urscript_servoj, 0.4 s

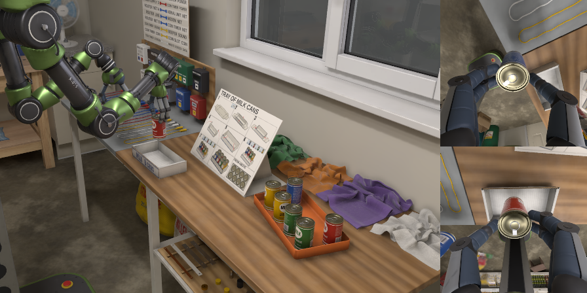R joints -18 24 94 40 -102 118, 560 7 993, 0 0 -100, 7 -100 0, 46, tips 0 -31 145, 12 32 146, -12 32 147. L joints 6 0 128 23 -94 151, 470 217 1002, 0 0 -100, 85 -53 0, 46, tips 0 32 145, 12 -31 146, -12 -32 146. Torso joints 679. Base. Camera -206 -1531 1638, 52 75 -41, 83 -56 1
servoj([-0.3149, 0.4158, 1.6346, 0.6923, -1.7888, 2.0604]) # right
rq_move(162) # right
set_thumb([0.000, -0.031, 0.145]) # right
set_index([0.012, 0.032, 0.146]) # right
set_middle([-0.012, 0.032, 0.147]) # right
servoj([0.1016, -0.0038, 2.2386, 0.4071, -1.6452, 2.6369]) # left
rq_move(161) # left
set_thumb([0.000, 0.032, 0.145]) # left
set_index([0.012, -0.031, 0.146]) # left
set_middle([-0.012, -0.032, 0.146]) # left
set_torso([0.679])
set_base([0.000, 0.000, 0.0000])

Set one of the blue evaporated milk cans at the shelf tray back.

servoj([-0.3259, 0.4238, 1.6206, 0.6959, -1.7815, 2.0540]) # right
rq_move(192) # right
set_thumb([0.000, -0.014, 0.140]) # right
set_index([0.012, 0.016, 0.142]) # right
set_middle([-0.012, 0.019, 0.144]) # right
servoj([0.1021, -0.0033, 2.2397, 0.4081, -1.6466, 2.6375]) # left
rq_move(191) # left
set_thumb([0.000, 0.016, 0.142]) # left
set_index([0.012, -0.018, 0.144]) # left
set_middle([-0.012, -0.017, 0.143]) # left
set_base([0.000, 0.000, 0.0001])
